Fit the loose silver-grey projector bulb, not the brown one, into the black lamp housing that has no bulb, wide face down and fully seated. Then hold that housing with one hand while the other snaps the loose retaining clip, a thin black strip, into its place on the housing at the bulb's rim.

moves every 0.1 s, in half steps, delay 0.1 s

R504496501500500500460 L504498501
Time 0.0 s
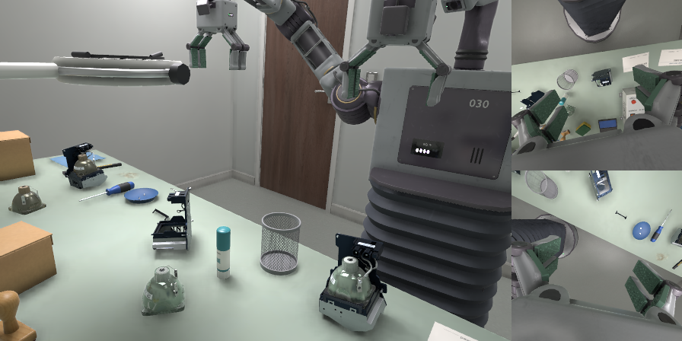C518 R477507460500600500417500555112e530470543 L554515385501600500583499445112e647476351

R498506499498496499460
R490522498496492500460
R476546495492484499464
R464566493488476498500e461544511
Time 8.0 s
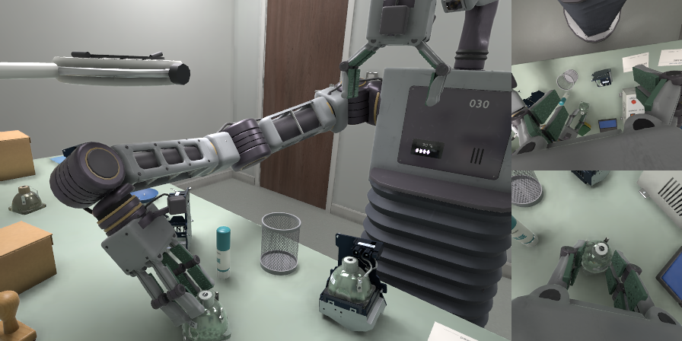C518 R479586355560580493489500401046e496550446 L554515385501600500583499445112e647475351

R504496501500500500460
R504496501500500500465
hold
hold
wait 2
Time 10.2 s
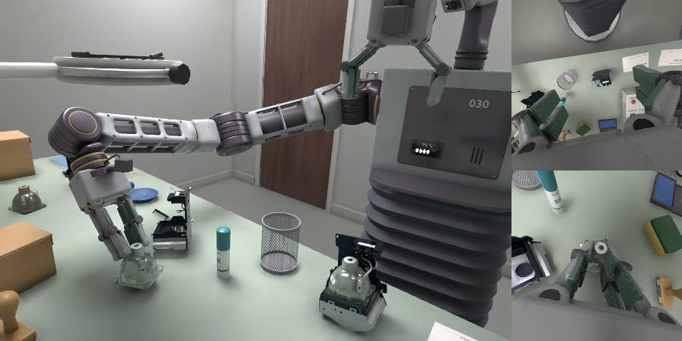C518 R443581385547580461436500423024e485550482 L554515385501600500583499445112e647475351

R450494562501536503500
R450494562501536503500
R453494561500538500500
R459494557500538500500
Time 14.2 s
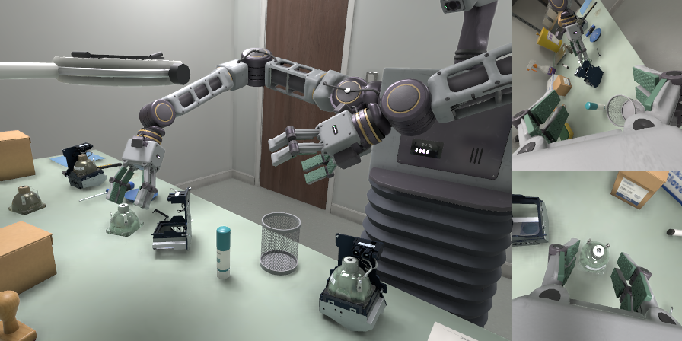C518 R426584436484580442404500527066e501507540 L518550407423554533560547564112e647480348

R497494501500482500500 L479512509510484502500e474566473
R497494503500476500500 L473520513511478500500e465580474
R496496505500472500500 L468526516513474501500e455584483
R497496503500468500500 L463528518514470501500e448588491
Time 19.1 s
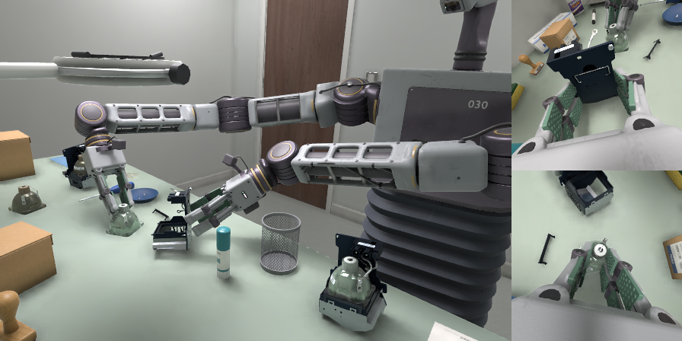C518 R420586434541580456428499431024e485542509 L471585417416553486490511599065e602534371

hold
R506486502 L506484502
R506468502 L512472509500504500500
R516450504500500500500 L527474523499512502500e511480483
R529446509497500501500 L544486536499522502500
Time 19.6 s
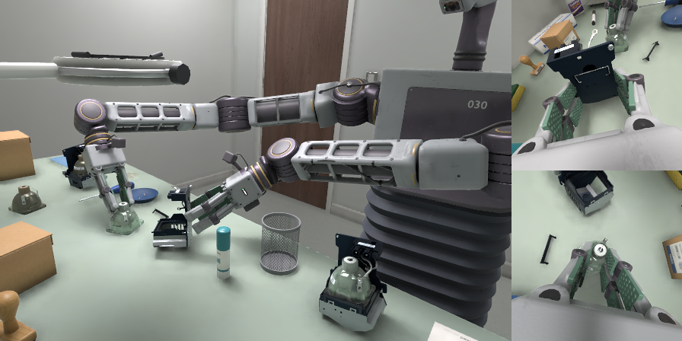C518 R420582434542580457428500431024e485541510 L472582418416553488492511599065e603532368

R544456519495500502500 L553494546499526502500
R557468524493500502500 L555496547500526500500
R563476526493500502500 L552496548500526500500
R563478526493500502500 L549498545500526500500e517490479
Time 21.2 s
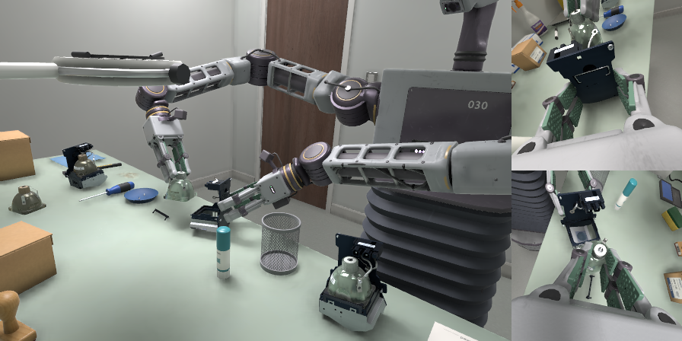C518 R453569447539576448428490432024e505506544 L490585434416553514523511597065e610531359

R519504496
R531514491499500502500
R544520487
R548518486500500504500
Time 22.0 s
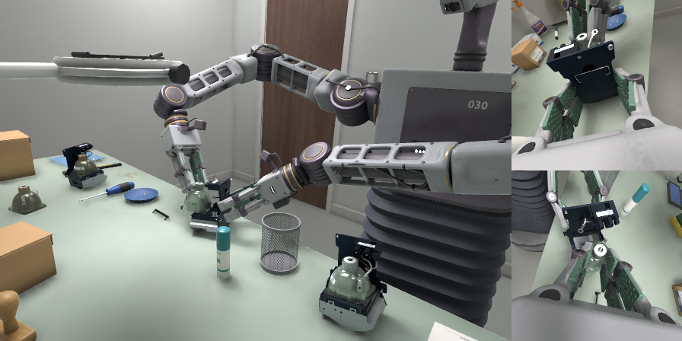C518 R467574443535578448428487432024e509500547 L490585434416553514523511597065e610531359

R527500496
R523496496
R519496496
R516496498
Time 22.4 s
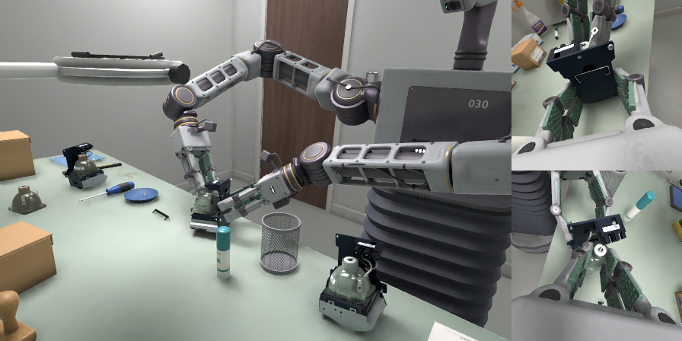C518 R472575442535578448428487432024e511499548 L490585434416553514523511597065e610531359

R511496498
hold
hold
R506498500
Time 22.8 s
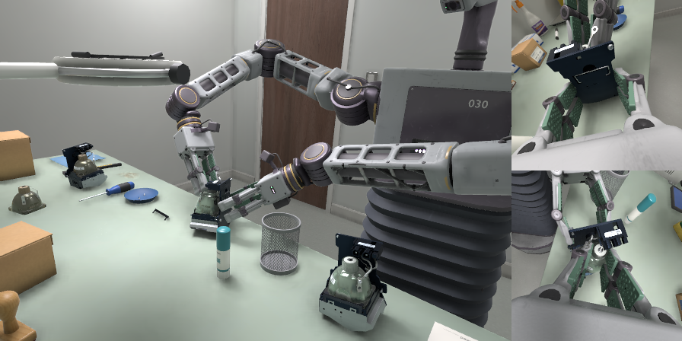C518 R473575441535578448428487432024e511499548 L490585434416553514523511597065e610531359

R509498499
R509500499
R509502499
R508502497
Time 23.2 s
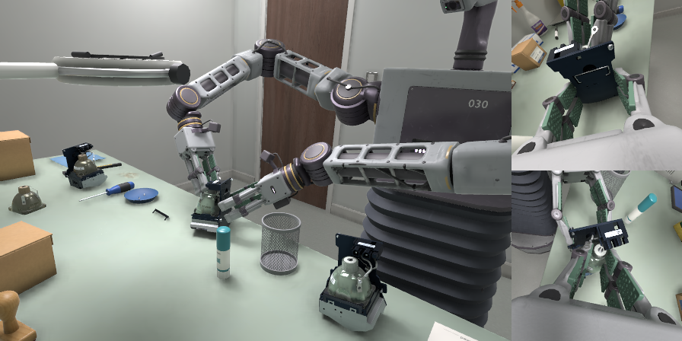C518 R474575441534578448428486432024e511498548 L490585434416553514523511597065e610531359

R508502497
R507502498
R507504498499498497500
R504504500498498495500
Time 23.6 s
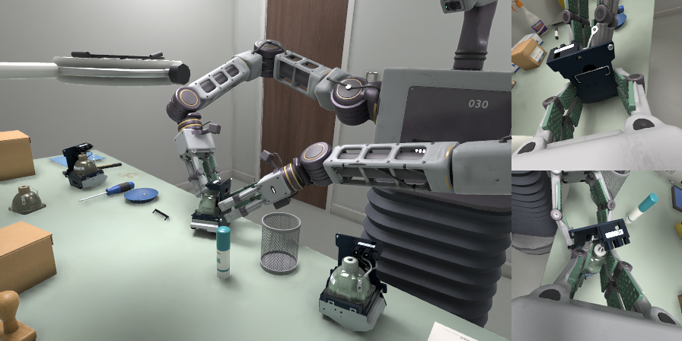C518 R474576441536577448428488432024e511499548 L490585434416553514523511597065e610531359

R503504499498498495500
R500504500498498495500
R500504500498500495500
R500504500498500495500
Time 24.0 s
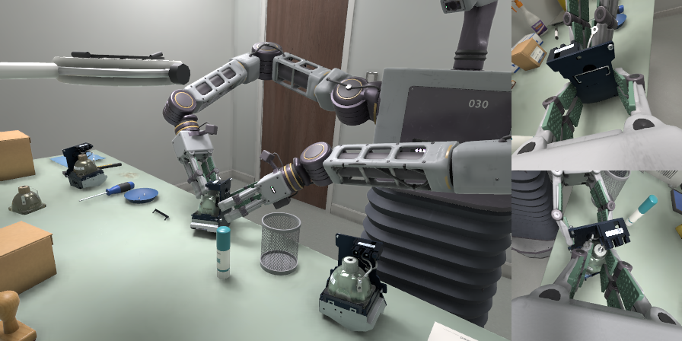C518 R474577441541575447428491431024e509501547 L490585434416553514523511597065e610531359

R500504500500500496500
R500504500499500497500
hold
hold
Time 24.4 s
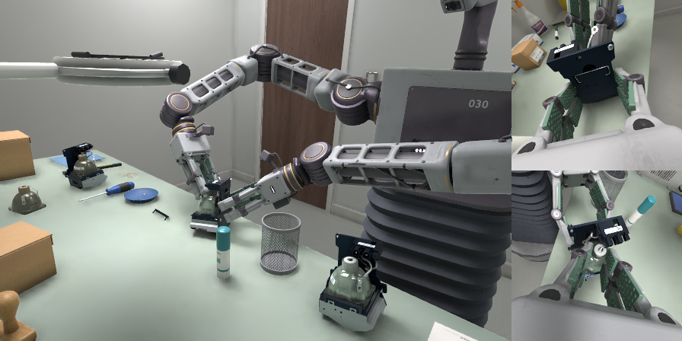C518 R473577441543573447428492431024e508503547 L490585434416553514523511597065e610531359

hold
R504502501500500500510
R504502501500500500508
hold
hold
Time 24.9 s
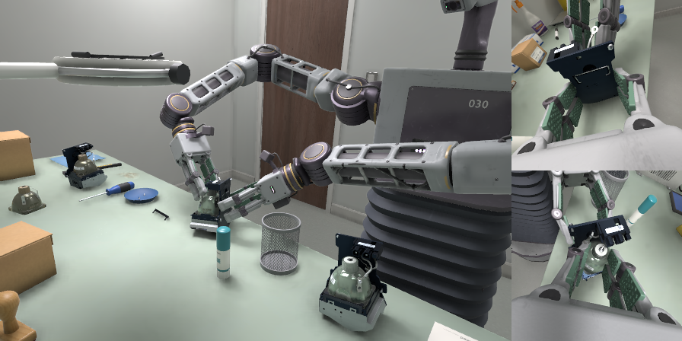C518 R473577441543573447428492431032e508503547 L490585434416553514523511597065e610531359

hold
hold
R496494505
R486488514
R476478523501496503500
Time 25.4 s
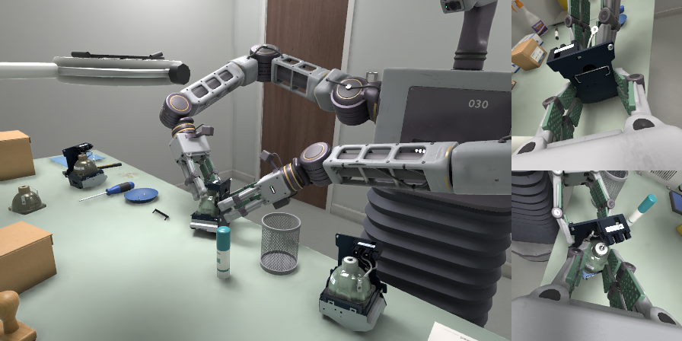C518 R472577442543573447428492431032e508503547 L490585434416553514523511597065e610531359

R471470530502488507500
R466464532500480511500
R465462534501474513500
R468468528503470514540
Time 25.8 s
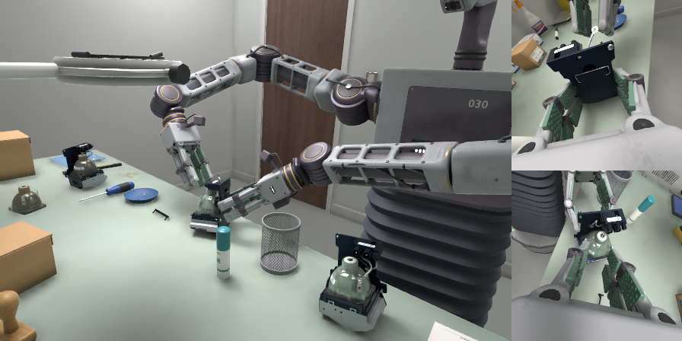C518 R464570449544576453438488423032e508503546 L490585434416553514523511597065e610531359

R474484518502466516540
R480498507502466516540
R484504502502466516540
R487506501502466516525
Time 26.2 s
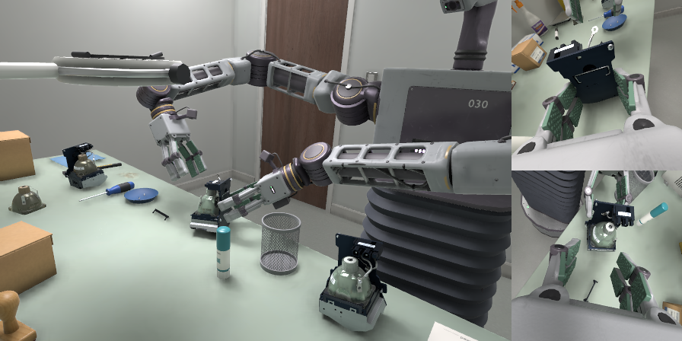C518 R459569451545582465460483410083e503508543 L490585434416553514523511597065e610531359

R487508501502466516500
R487508501502468518500
R485508501502468518500
R484508502502468516500
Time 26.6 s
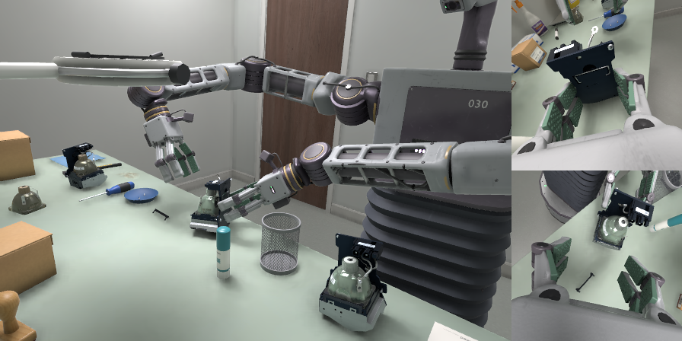C518 R455572451542588476485481403089e499513539 L490585434416553514523511597065e610531359

R485508501502466516500
R487508501502466516500
R489506502502468518500
R490508503502468518500
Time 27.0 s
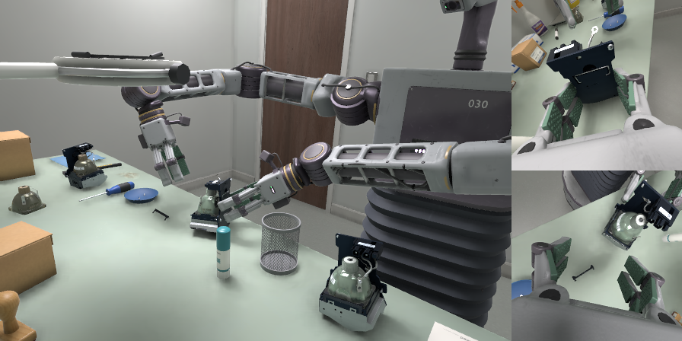C518 R451574452536592487510482402089e496518536 L490585434416553514523511597065e610531359

R491506501502466516500
R492508499502466516500
R493508502501468515500
R495508502500468517500
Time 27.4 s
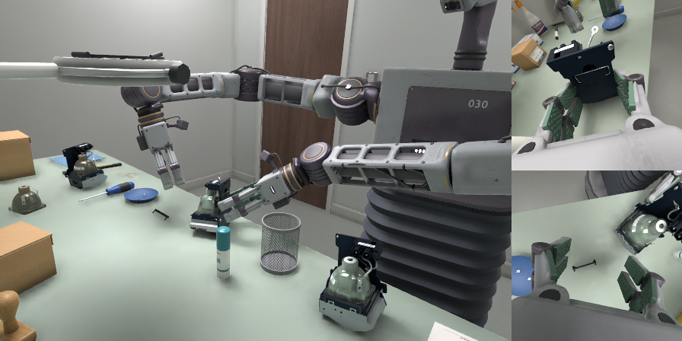C518 R449576452527596496536486408089e495520534 L490585434416553514523511597065e610531359

R493508502502466518500
R491508501502466518500
R494508500502468516500
R493506502502470516500
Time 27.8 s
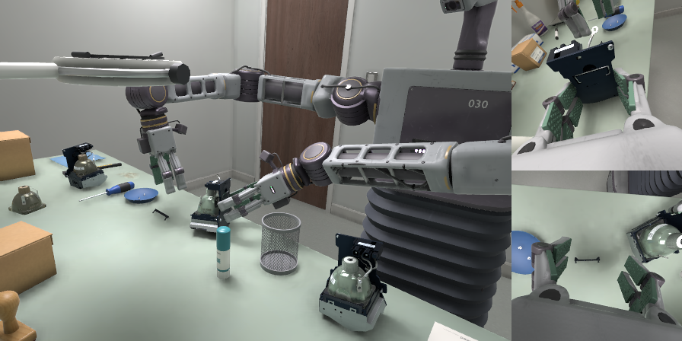C518 R447579452515599502558493419089e495520534 L490585434416553514523511597065e610531359

R493506502501470515500
R495506502501474513500
R497504501501482509500
R500500500500488504500
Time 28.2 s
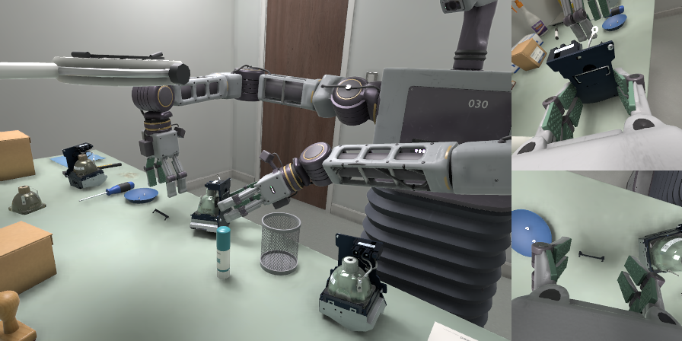C518 R445581452506600505572499431089e495520535 L490585434416553514523511597065e610531359

hold
hold
hold
R503508503499500502494
R502522505
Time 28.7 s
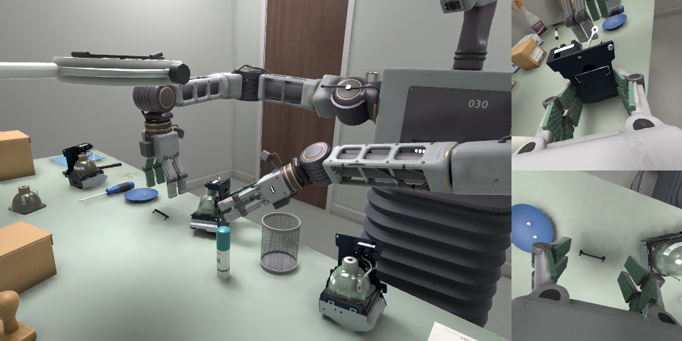C518 R445581452505600505574500433089e495519535 L490585434416553514523511597065e610531359

R501538509500498500500
R501544509500496500500
R501540509
R502528507
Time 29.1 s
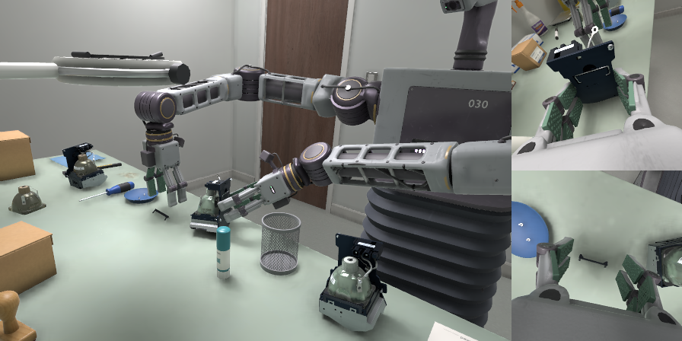C518 R445590453505600505575500434083e495519535 L490585434416553514523511597065e610531359

hold
R504500501500498500500
hold
hold
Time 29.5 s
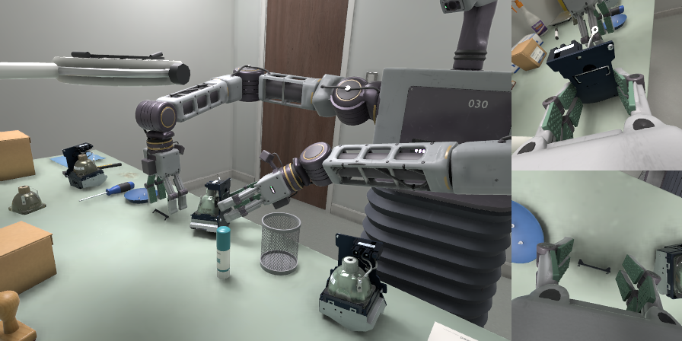C518 R445592454505600505576500435083e495519535 L490585434416553514523511597065e610531359

hold
R504502501499500502491
R504508501499502502500
R504510501
R504510500
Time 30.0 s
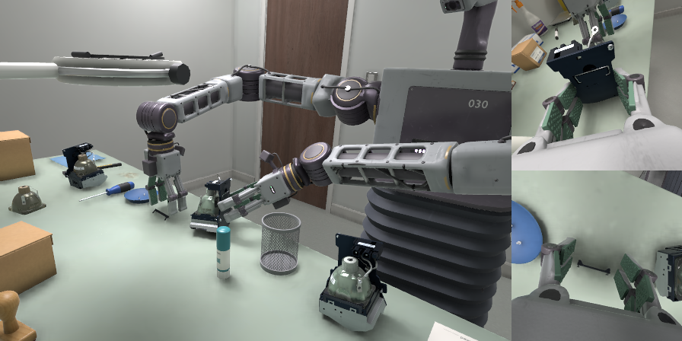C518 R445594454504600505575500434074e495519535 L490585434416553514523511597065e610531359

hold
hold
R504496501
R504496501500500500460
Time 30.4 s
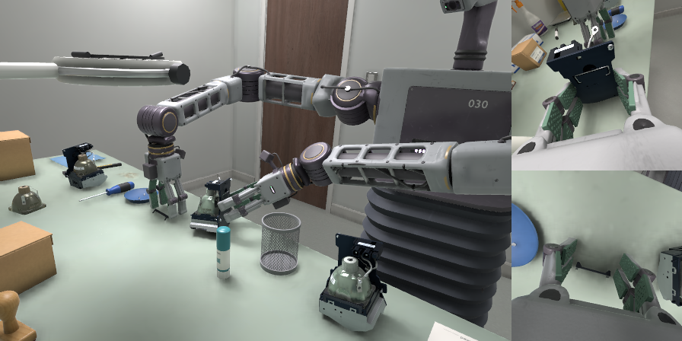C518 R445595454504600505575500434074e495519535 L490585434416553514523511597065e610531359

R504496501500500500460
R502496501500500500460
R502496501500500500460
R502496501500500500490
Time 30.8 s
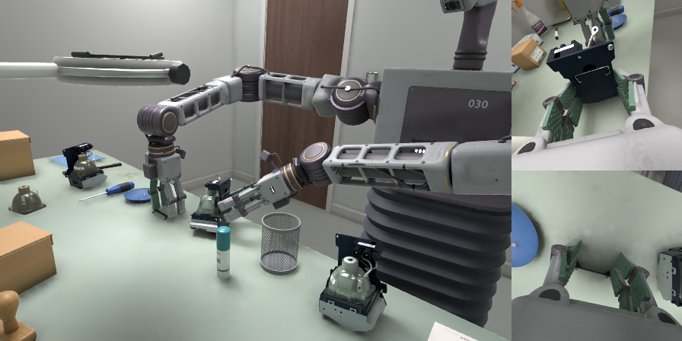C518 R445595454505600505575500434062e495519535 L490585434416553514523511597065e610531359

R504496501500500500490
R504496501500500500490
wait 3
R503478499
R505462498500502500500
R508458495503510493500
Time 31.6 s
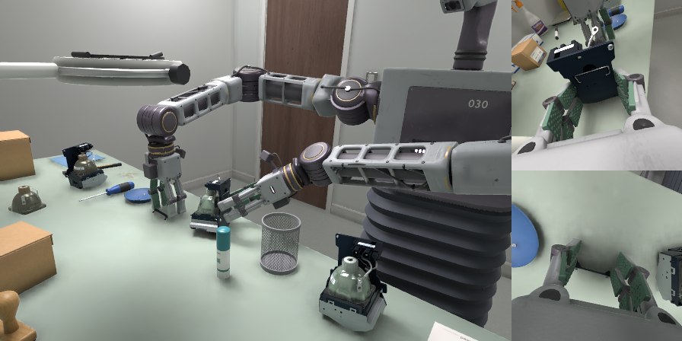C518 R445593453505600505575500434062e495519535 L490585434416553514523511597065e610531359

R514466491504518484500
R518476486504524478500
R521482485505526476500
R523484485503526475500
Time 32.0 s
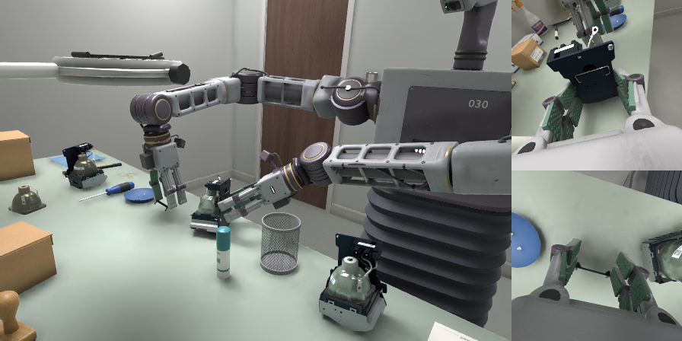C518 R448587451517598506565493424062e493524531 L490585434416553514523511597065e610531359

R523484485503528475500
R523482485506528474500
R523482485506528474500
R521484485505526476500
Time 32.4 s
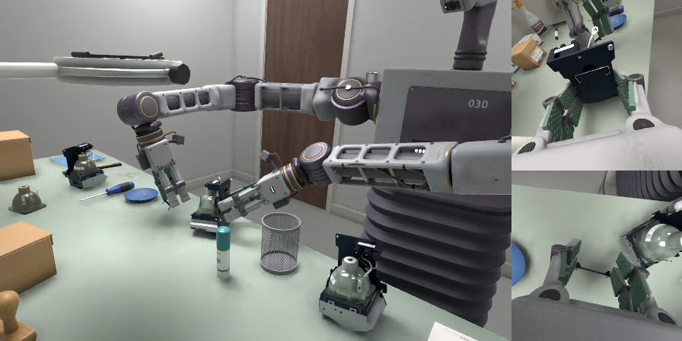C518 R452584448536593504547486413062e491530527 L490585434416553514523511597065e610531359

R521484485505528476500
R522482483503528475500
R522482483503528475500
R521484485505526476500
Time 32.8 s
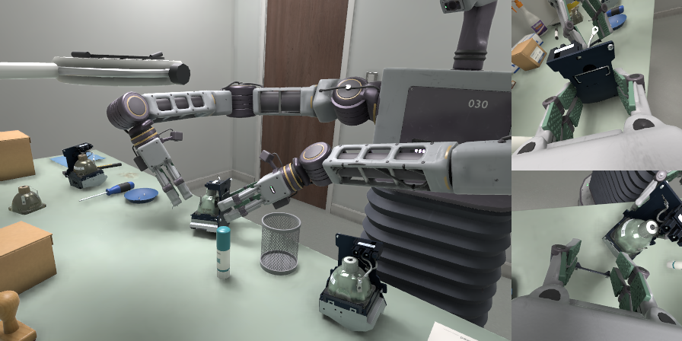C518 R455581445552585498526482405062e489533524 L490585434416553514523511597065e610531359

R522486487505526476500
R522490487505526476500
R521496489504524478500
R521500491504524480500
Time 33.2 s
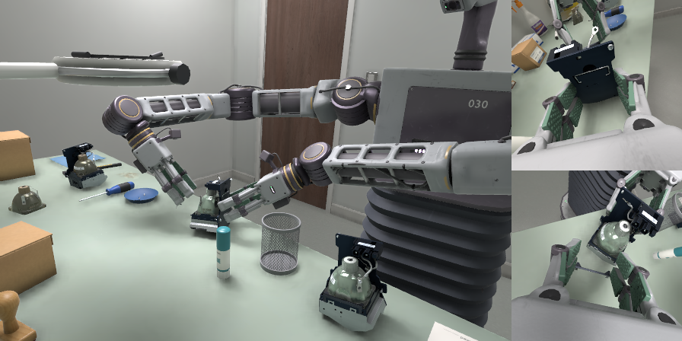C518 R459579441565576490504483401062e489535523 L490585434416553514523511597065e610531359

R520500493502524479500
R519502495502524479500
R519502495503522482500
R517500496503516486500
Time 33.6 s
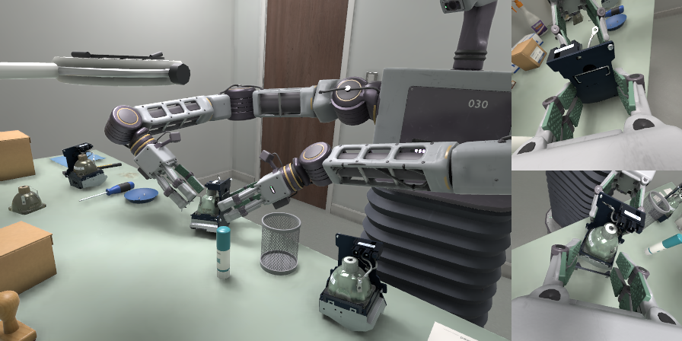C518 R463580440573565480485486402062e490534525 L490585434416553514523511597065e610531359

R512500496502512490500
hold
R504498501501502498500
R504496501
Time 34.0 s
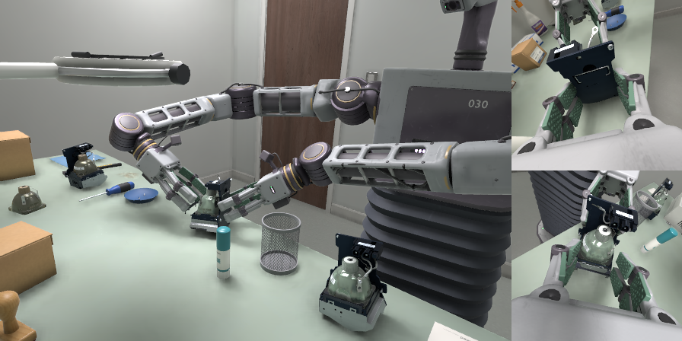C518 R464581439575561475477489403062e490533526 L490585434416553514523511597065e610531359

hold
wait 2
R510498502497498497500
R517500500495498496500
R517504500497498497500
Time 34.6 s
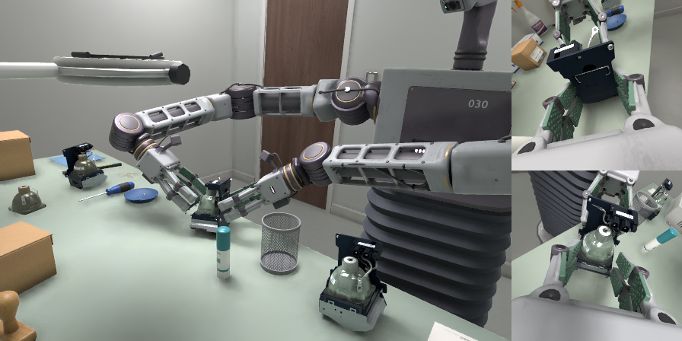C518 R465581439576560475478488403062e491533526 L490585434416553514523511597065e610531359

R513504499
R510506497
R507506498
hold
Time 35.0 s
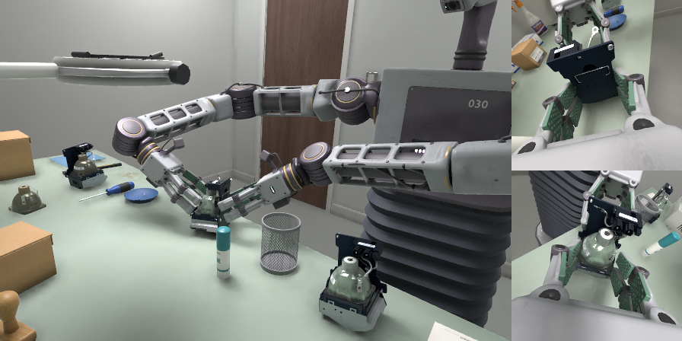C518 R467583439577559475478488403062e491533526 L490585434416553514523511597065e610531359

hold
R506500500
R507498498
R511498498
R513498499
R511498498498500499500
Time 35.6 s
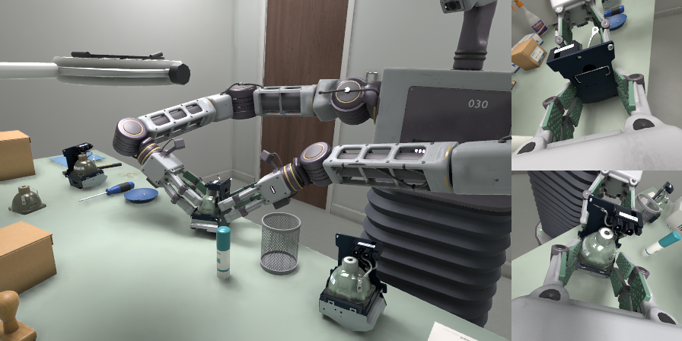C518 R468583438577559475478488403062e491532527 L490585434416553514523511597065e610531359

hold
hold
R508498497
R507496494
R505496493
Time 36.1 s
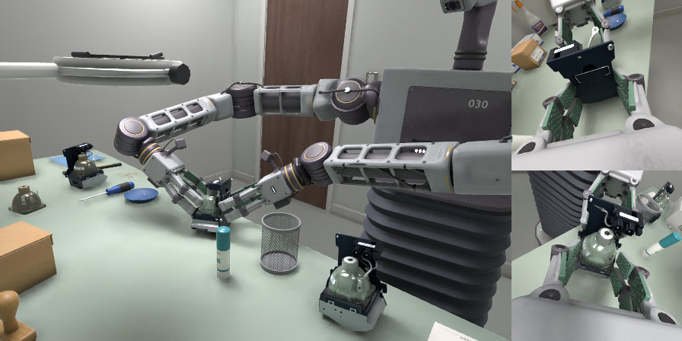C518 R468583438577559475478487403062e491533527 L490585434416553514523511597065e610531359

R505496493
hold
hold
hold
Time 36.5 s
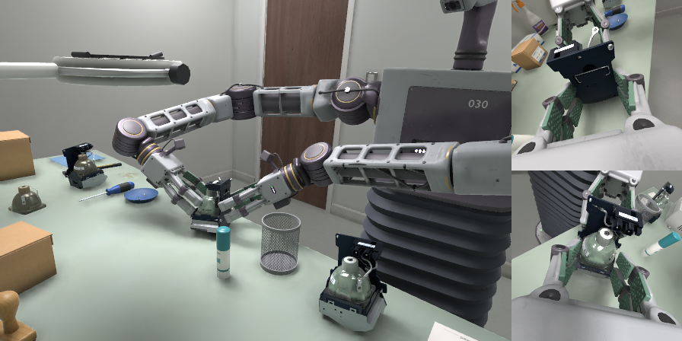C518 R468583438577559476479488403062e490533526 L490585433416553513522512597065e610531359

R511500500
R514504501
R519504501
R522504498
R521504495
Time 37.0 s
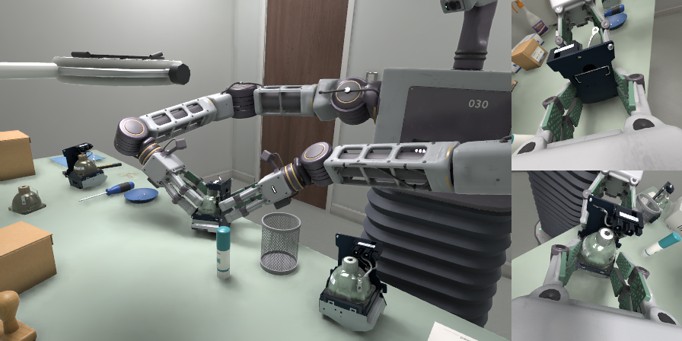C518 R469583438576560475478487403062e491532528 L490585434416553513523512597065e611531359

hold
hold
R510500497
R504496500
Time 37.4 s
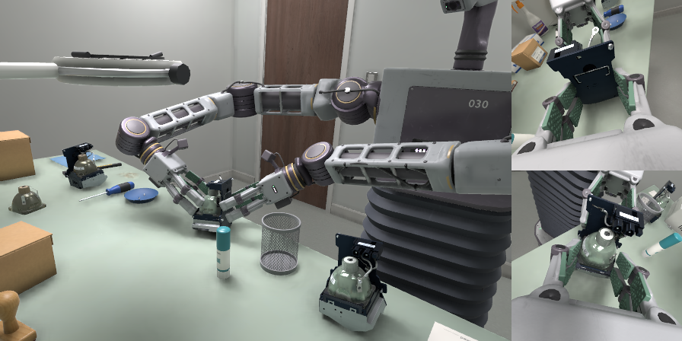C518 R469583438576560475478487403062e491532527 L491584434416553513523512597065e611531359

R499494502
R497492503 L497500503
R501492503
R506494500
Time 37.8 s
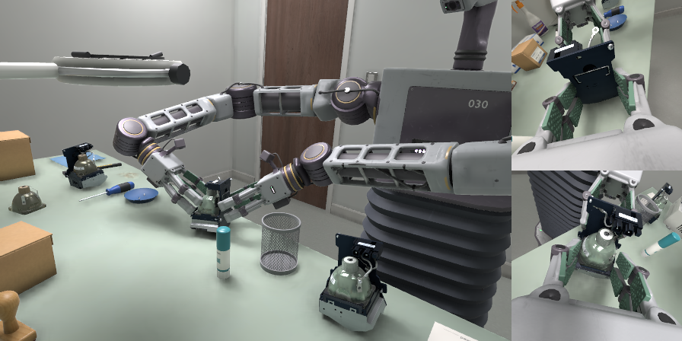C518 R468582438577559475478487403062e491533527 L490585434416553514523511597065e610531359

hold
hold
R504496500
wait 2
R509502499
R512506496
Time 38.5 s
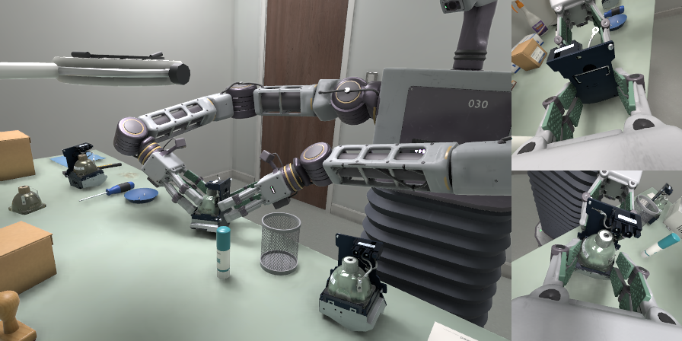C518 R468582438577559475478487403062e491532527 L490585434416553514523511597065e610532359

R519508495
R522508493
R521508495
hold
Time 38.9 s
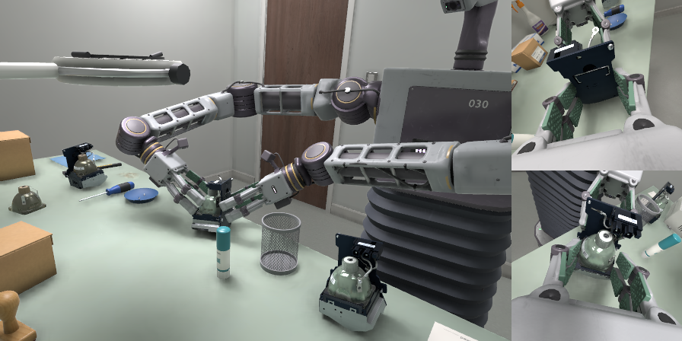C518 R469582438576560475478487403062e491531528 L491585434416553513522512597065e610531359

hold
R506504500
R499500502
R492498503
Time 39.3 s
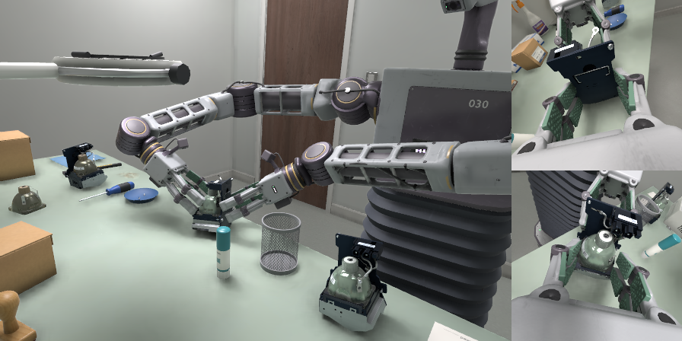C518 R469582438577559475478487403062e491532527 L490584434416553513522512597065e610531359

R492496505
R494496504
hold
hold
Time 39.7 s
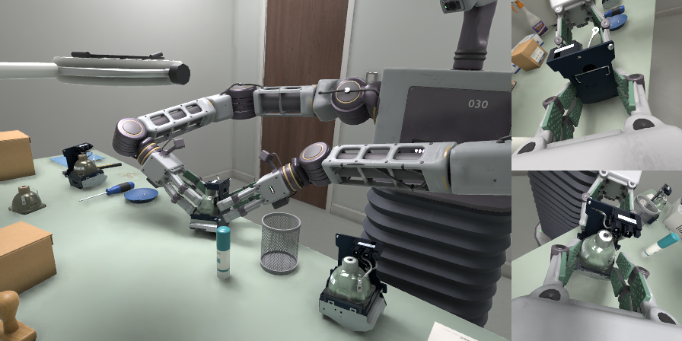C518 R468582438578558475478487403062e491533527 L489585434416553513523511597065e610532360

R504496501
R506496500499500502512
R506496500
hold
R504498501500500500500
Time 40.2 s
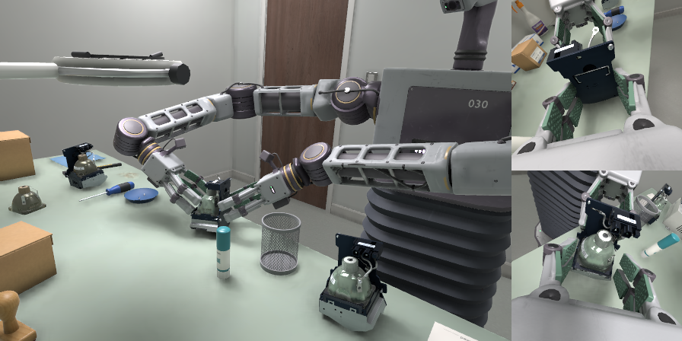C518 R468582438577558475478487403074e491533527 L490585434416553514523511597065e610532359

hold
hold
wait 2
R492486505
R479476509501500503500
